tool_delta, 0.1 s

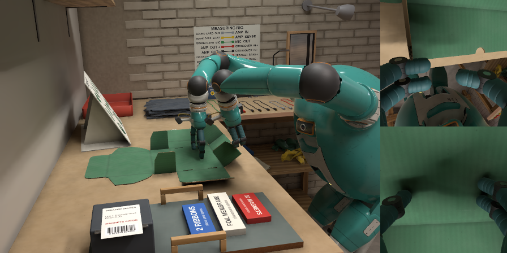R 17 436 1250, -1 100 1, -16 -1 99, 79, tips 0 -48 145, 12 48 147, -12 48 147. L 137 371 1156, 19 89 41, -25 -36 90, 26, tips 0 22 129, 12 -22 131, -12 -21 131. Base. Camera 455, -1 27 96, 100 3 0

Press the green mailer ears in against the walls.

R500501518499499500502t500497501i500498501m500497501 L519504492500500500500t500500500i500501500m500500500 B500500500
